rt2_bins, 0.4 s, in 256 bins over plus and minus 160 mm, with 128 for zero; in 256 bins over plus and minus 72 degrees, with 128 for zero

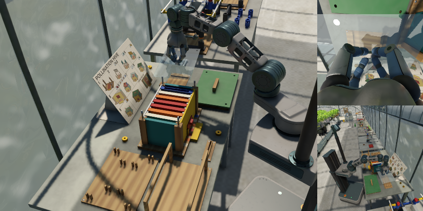R 730 -17 179, 1 0 -100, 28 96 0, 20, tips 0 -20 156, 20 0 157, 0 20 157, -20 0 157. Base. Camera -288 1087 1061, 58 -53 -62, -71 -70 -7

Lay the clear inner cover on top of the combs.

0 92 160 180 128 129 132 247 128 128 128 128 128 128 128 128 128 128 128 128 128 128 128
